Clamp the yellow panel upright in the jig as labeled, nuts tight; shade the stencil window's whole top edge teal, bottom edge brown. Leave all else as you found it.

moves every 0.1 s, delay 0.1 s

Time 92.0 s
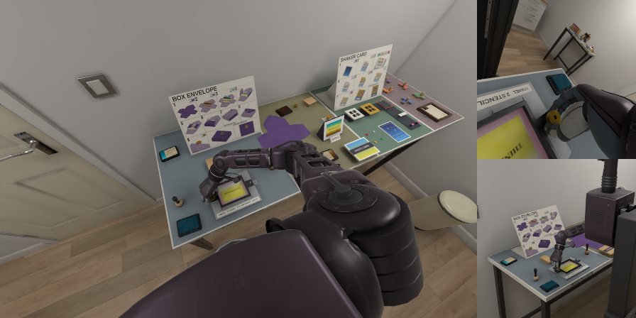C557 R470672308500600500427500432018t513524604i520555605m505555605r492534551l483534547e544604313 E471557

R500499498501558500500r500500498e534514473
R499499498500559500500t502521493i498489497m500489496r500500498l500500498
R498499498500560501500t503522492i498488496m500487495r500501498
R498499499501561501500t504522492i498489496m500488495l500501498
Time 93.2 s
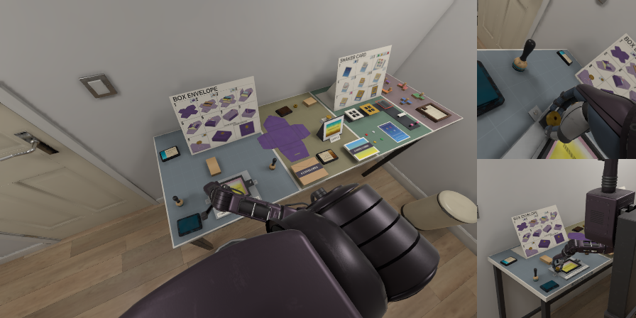C557 R470672309500600501432500574027t511520604i521559605m504559605r492534549l482534544e550628272 E472557

R500501499499438500500t501499500m501501500l500500502
R499500499499438500500t501506500i499495500m500495500r500500505l500500504
R500500500500439500500i500496500
R500499502500440500500i500496500m500495500e477465549
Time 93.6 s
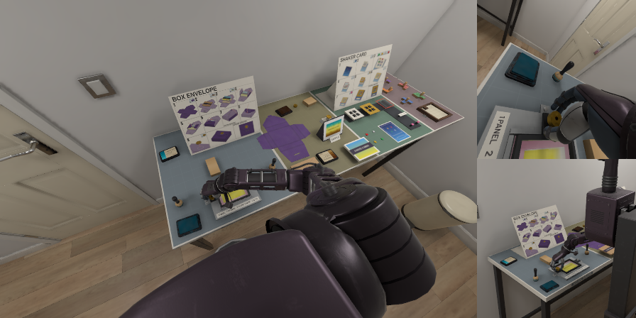C557 R470672307501600500400501499027t512520604i520559605m505559606r492533554l482533548e557614299 E471557

R500499502499441500500t500502500i500498500
R499499500499449500500t501510497i499495499m500494498r500501499
R499499499499486500500t502524491i499488497m500488495r500500498l500500498
R500499498500528500500t504534483i498482493m499483491r500500497l501500498
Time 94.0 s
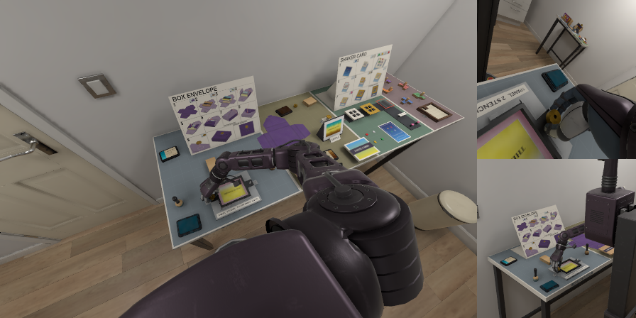C557 R470672308500600501425501434020t513524604i520556605m505556605r492534555l482533550e547604313 E471557

R500499497500553500500t503530486i498485495m499486494e533515475
R499498497500558501500t502523491i498488496m500489495r500500498l501501498
R498498497500560501500t503524491i498487496m501488495r500500498e522537447
R498498498500561501500t504524490m501487495r500500498l500500498
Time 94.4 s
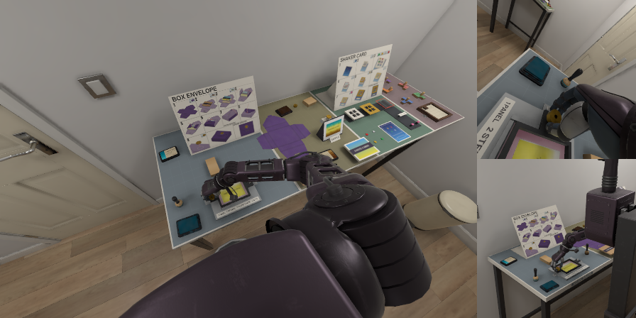C557 R470672308501600500400501494017t512525604i520555605m504555605r492534552l483533547e554608305 E471557

R498498499501562501500i498488496r500500498l500500498
R499498500501563500500t504519494i498492498m500491497
R499498500501563500500t501507498i499497499m500496499r500501500l500501500
R499499500501558500500t500499500i500501500m500501500r500500501l500500501
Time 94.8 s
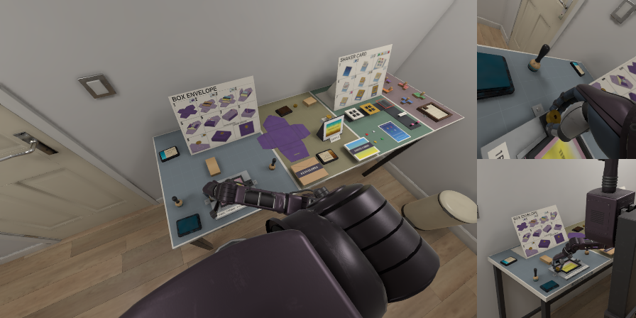C557 R470672308500600499428500570018t511525604i520555605m506556605r492533550l482533545e554624281 E471557

R499499500501521499500t500497500i500503500m500503500
R500499500501478499500t500496500i500505500m499505499e517490524
R500500501500447500500t501494500i500506500m500505499r500500502l500500501
R501501501500439500500t501495500i500503500r499500503l500500502
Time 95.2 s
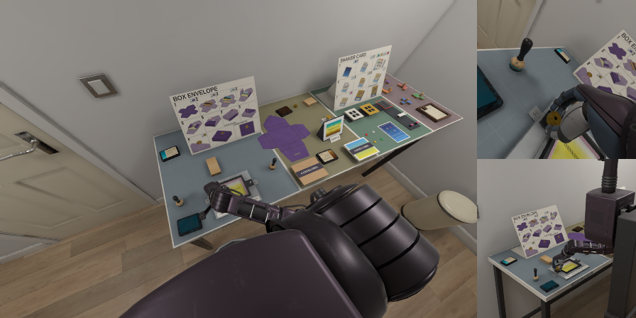C557 R470672309500600501437500578026t511521604i520559605m505560605r492533551l482533546e549629271 E472557

R500501500499437500500t501497500m500501500l500500502
R499500498499438500500t501505500i500495500m500496500r500500503l500499503
R499500500499440500500t501505500
R500499501500440500500i500495500m500496500
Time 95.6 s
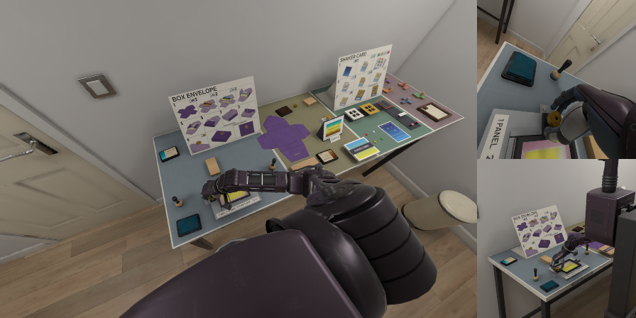C557 R470672307500600500400500505028t512519604i520559605m505560605r492533555l482533549e557615297 E471557

R500499502500441500500t500504500i500496500m500496500e470475537
R500499501499443500500m500496500
R499499499499474500500t501508498i499495499m500496499r500500499
R499499499499517500500t502521492i498489496m500490496r500500498l500501498
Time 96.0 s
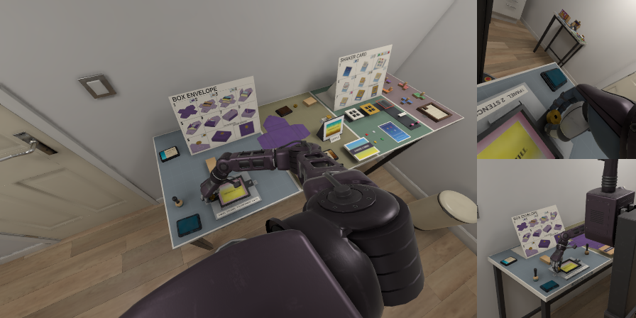C557 R470672308500600500424500435021t513523604i521556606m505557605r492533556l482532550e547604313 E471557

R500499498500548500500t502525490i498487495m500489495r500500497l501500498e531511480
R500499497500557501500e531524465
R498499497500559501500t504525489i497485495m499487494r500500497l501500498
R498498498500560501500t506528488i497484495m499485494
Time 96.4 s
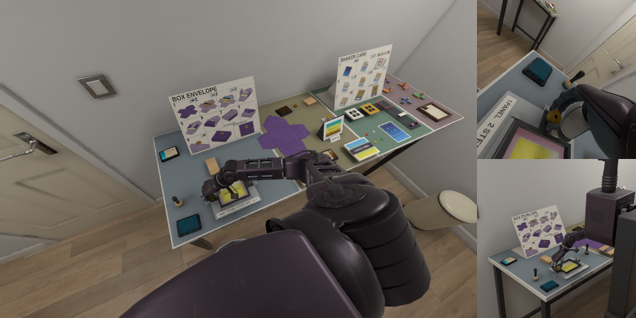C557 R470672308501600500401501488017t511525603i521555605m506556605r492533553l483533548e554608306 E471557

R498498499501562500500r500500498l500500498
R498498500501563500500t506526489i498486495m500487494
R499498500501564500500t502513496i499493498m500494498
R499498500501563500500t499500500i500501500m500501500r500500501l500500501
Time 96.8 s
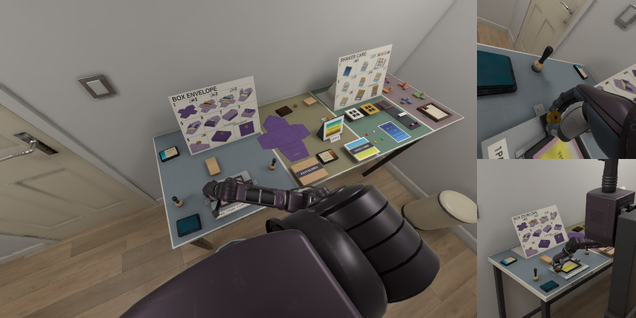C557 R470672308500600499424500565017t512525604i521554605m505555605r492533551l483533546e555623283 E471557

R500498500501534499500t499498500i499503500m500503500
R500499500501489499500t500496500i499504500m500505500
R500500501501453499500i499504500
R500501501500439500500e535469568
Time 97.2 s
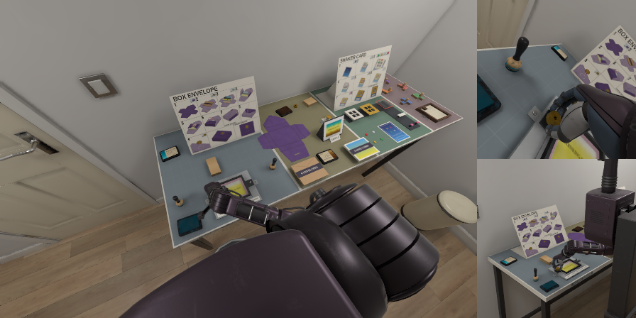C557 R470672309500600500441500581024t511522604i520558605m505559605r492533552l482533547e548629270 E472557

R500501500499438500500t500497500m499500500r500500501l500500501
R499501499499438500500t501500500i500499500m500499500r499500503l500500503
R499500499499439500500t502505500i500495500m500496500r499501504
R500499500500440500500t501504500m501496500
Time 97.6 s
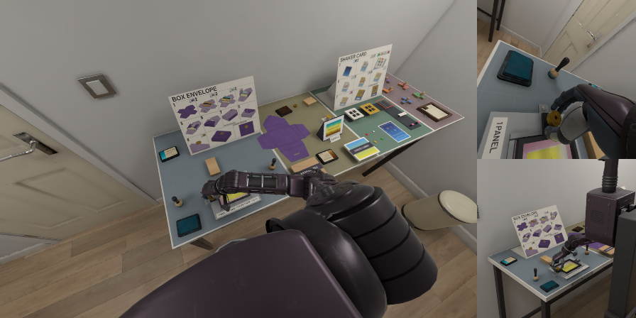C557 R470672308500600500401500511028t511520604i520559605m505560605r492533554l482533549e557616295 E471557

R501499502500441500500t501504500i500495500m500496500e473471542
R500499501499440500500t500499500i500499500m501500500
R498499500499450500500t501513497i499492498m500494498r500500498l500500499
R498498499499472501500t503526490i498485495m500487495l500500498
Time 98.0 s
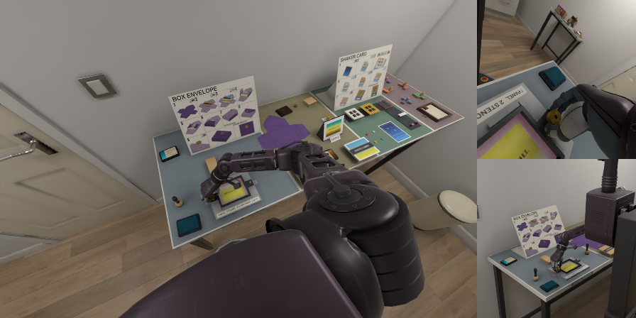C557 R470672308500600501422501437022t513523604i520557606m505558605r491534556l482533550e548604312 E471557

Rt504535483i498481492m499483492r500500497l501500498
Rt503533484i498482493m499485493l501500498
Rt502527489i498485495m499487495r500500498l501501498
Rt501520493i497489497m500490497r500500498
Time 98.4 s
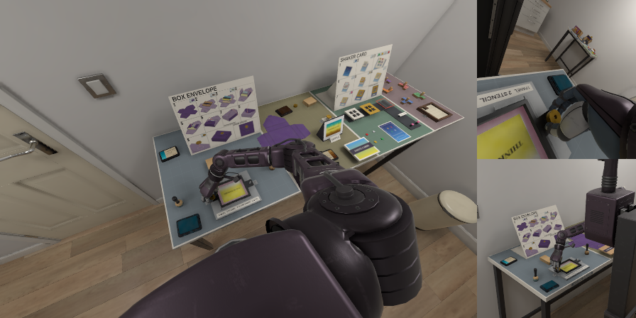C557 R470672308500600500432500426017t513525604i522554605m505556605r492534553l483533548e543603314 E471557

Rt501517494i497490497m500492497r500500498l500500498
Rt501514496i498492498m500494498r500500498l500500498
Rt501511497i498493498m500495498r500500498
Rt501510498i499494499m500496499r500500498l500500498
Rt501509498i499495499m500497499r500501498l500501498
Rr500501498
Rt501509498
R499499499500503499500t501507498i499496499m500497499r500501499
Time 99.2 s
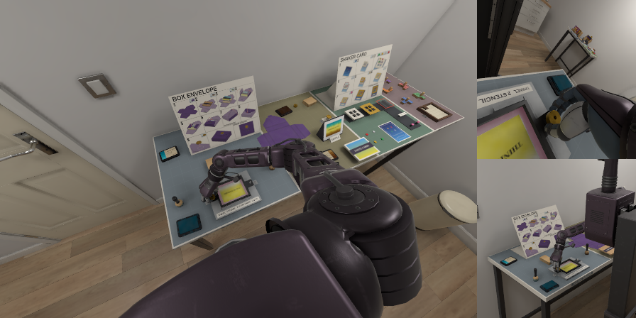C557 R470672308500600500432500426019t513523605i520555606m505556605r492535548l482534543e543603314 E471557

R499499499500523499500t501508498
R500499498500544500500m500498499
R500499498500557501500m500498499e537516473
R499499497500559501500t501510497i499495498m500497499
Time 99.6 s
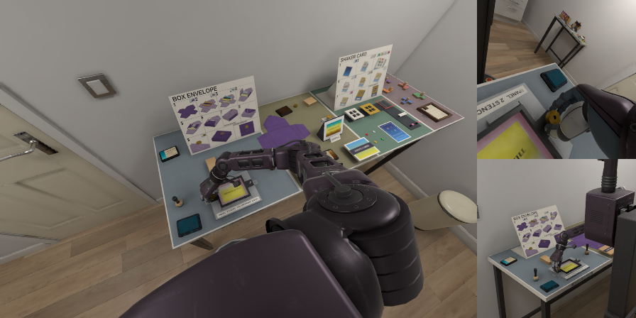C557 R470672308501600500415501448020t512523604i521555606m505556605r492535548l482535543e549604312 E472557

R498499498500559500500t503512497i499494498m500495499
R498499498500561500500t503514496i498493498m500494498
R498499499501563500500t504518494i498491497m500492497r500501499
R499499500501564500500t503515496i499493498m500494498
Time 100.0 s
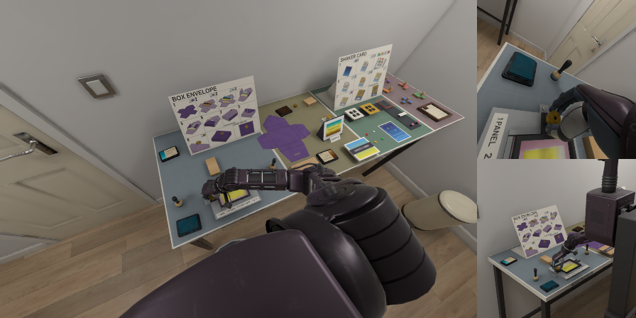C557 R470672308500600499403501524019t511523604i520554605m505556605r492535548l482535543e557616295 E471557

R500499500501563500500t501506499i500498499m500498499r499500500
R500499500501558500500t500499500i500501500m500501500r500499500
R500499500500522499500t500497500i500503500m500503500
R500500499500477499500t500495500i500505500m500505500
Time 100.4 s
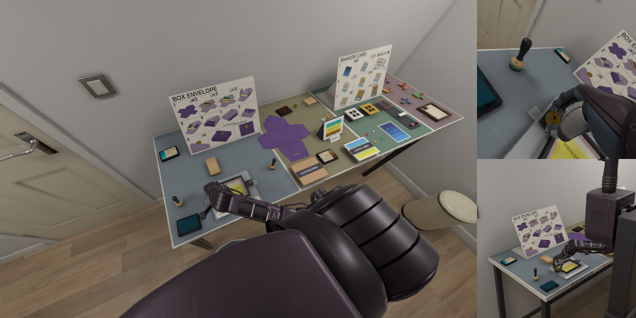C557 R470672308499600500452499587020t511523605i521555605m506556605r491536547l482535543e547629269 E471557

R500501500500446499500t501495500i500506500m500505500r500499503l500499502
R501501500500439499500t501497500m500503500l500499504
R500501499500438499500r500499506
R499501498499438499500t501507500i499494500m500495500r500499506l501499505
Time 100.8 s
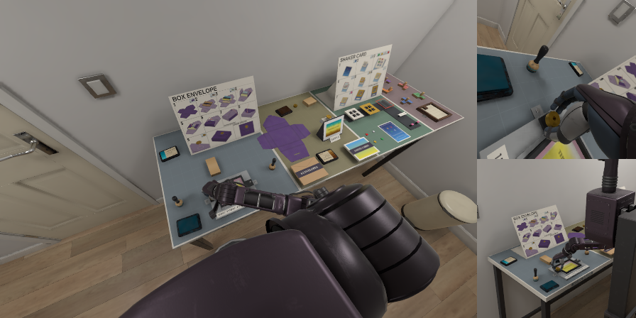C557 R469672308500600501416500554031t511518605i521561605m506562605r492534549l482534545e555623283 E471557

R499501499499439500500t501506500i499494500
R501500502499441500500t501506500i500494500m500495500
R501500502499441500500t500502499i500499499m500499499l500500501
R499499501499442500500t501512497i499495499m499495498r500501499l500500499
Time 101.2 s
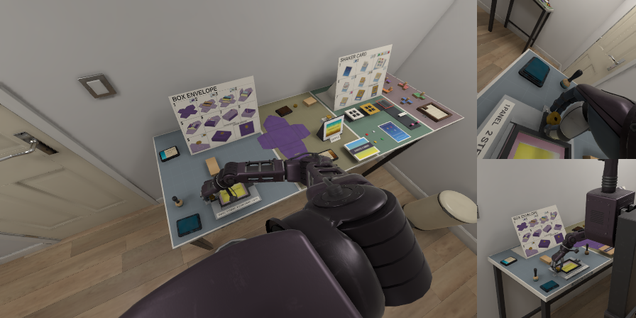C557 R470672308500600501403501476022t513522605i520556606m506557605r492533555l482533550e554607307 E471557

R498499499499475500500t502524491i498487496m499489495r500500498l500500498
R499499498499519500500t504534484i498481493m499483493r500500497
R500499497500550500500m500486494l501500498e532515475
R499498497500558501500t502530487i497484494m500487495r500500498l501501498
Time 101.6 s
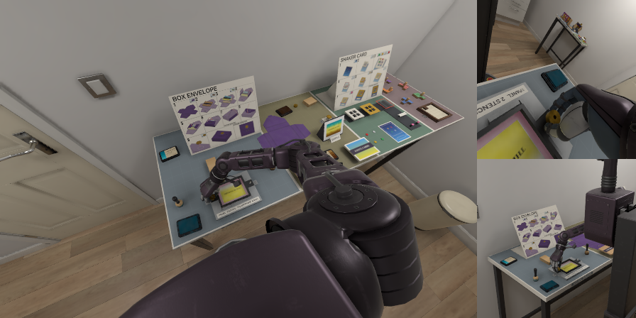C557 R470672308501600500416501446017t514525604i520555605m505555604r492534553l482533548e549603313 E472557

R498499497500559500500r500500498
R498499498500560500500t505525490i497487496m499488496r500500498l500500498e511540441
R498499499500562501500t506521492i498490497m499490496r500500498l500500498
R499498500501563501500t505517495i499493498m499493498
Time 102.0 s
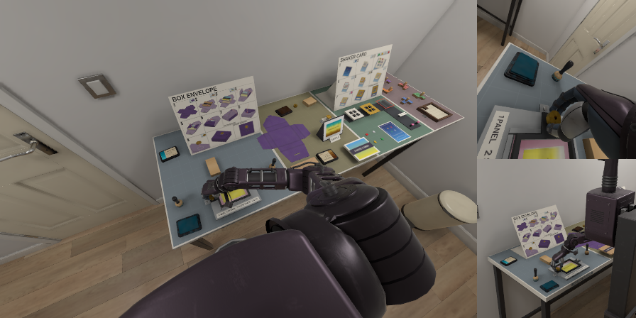C557 R470672308501600499402501520017t510524604i520553605m506555605r492534551l483533546e557615296 E471557

R499499500501564500500t502508498i499497499m500497499l500501500
R499499500501562499500t498500500i499500500m501500500r500500501l500500501e458527436
R500499500501529499500t498498500i500502500m501502500
R500499500501485499500t499496500i500504500m500504500
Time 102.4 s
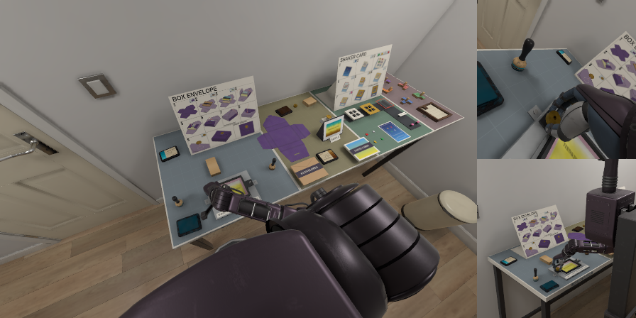C557 R470672308499600500449500586020t511523604i521555605m505556605r492533550l482534545e547629269 E471557

R500500500500451499500t501493499i500506499m500506499r500500502l500500501
R500501500499440500500t502495500i500505500m500506500r500500503l500500501
R500501499499437500500t502497500m500502500l500500501
R500501499499438500500t502503500i500499500m500498500r499500503l500499504
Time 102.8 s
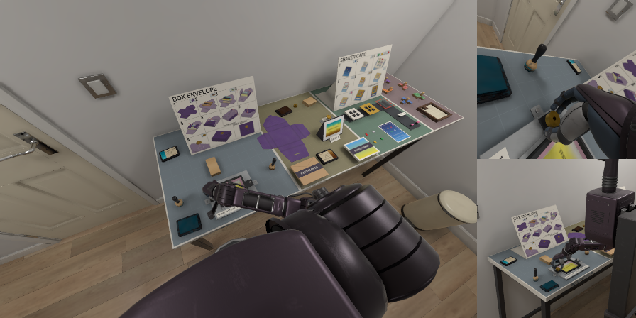C557 R469672308500600500418500558031t510517604i520560605m506562605r492533552l482533546e554624282 E471557

R499500499500439500500t502506500i499495500m499495500
R500500501500441500500m500495500l500500503
R500500502499440500500t501504500i500496500m500495500
R500499501499439499500t500501500i500496500m500495500
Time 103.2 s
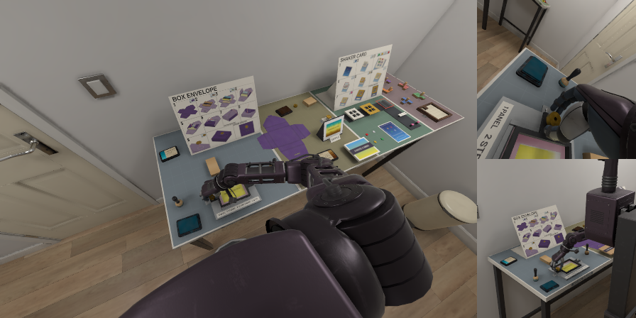C557 R470672308500600501402501480024t513521604i520557605m505559605r491533555l482532550e554608306 E471557

R498498499499466500500t500507498i500496499m500497499
R499499498499511500500t502520493i498490497m499491496r500501498l501500498
R501500498499546500500t503533485i498484494m499486493r500500497e531514477
R500499497500557501500t504534484i498483494m499486494
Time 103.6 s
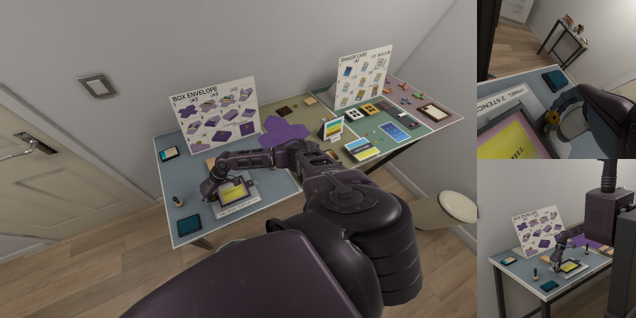C557 R470672308501600500418501442019t513523604i520555605m505555604r491533555l482533550e548603313 E472557

R499499497500560501500t505533484i497482493m500484493r500500498l501500498e526534451
R497498498501561500500t506531485r500500498l501500498
R498498499501562500500t507529487i497485495m500485494r500500498
R498498500501562500500t507526489i498487495m499488495r500500498l500500498
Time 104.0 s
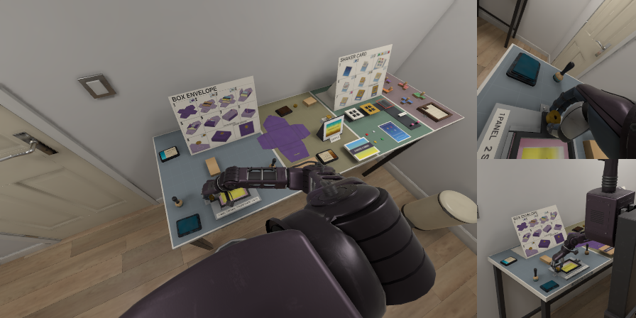C557 R470672308501600499401501517017t510525604i520554605m506555605r491534552l483533547e557615296 E471557

R499499500501563500500t503514496i499493498m499494498r500500499l500500499
R499499500501563500500t499500500i499500500m501500500r500500501l500500501
R500499500501538500500t498498500i500502500m501503500
R499499499501494500500t499497500i500504500m501504500
